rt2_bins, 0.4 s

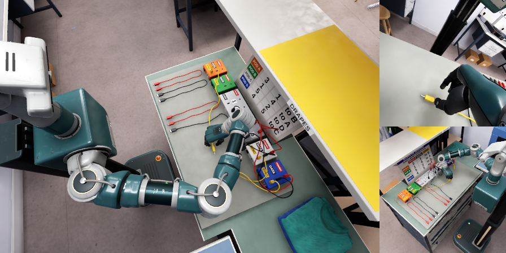R 481 -112 899, -2 -9 -100, -96 29 -1, 12, tips 15 28 125, 15 66 125, 7 43 74, -10 40 66, -22 39 60. Base. Camera 330 -315 1723, 9 37 -92, 93 -36 -5

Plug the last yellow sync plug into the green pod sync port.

0 128 127 123 128 128 128 224 128 128 128 128 128 128 128 128 128 128 128 128 128 128 128 128 128 128
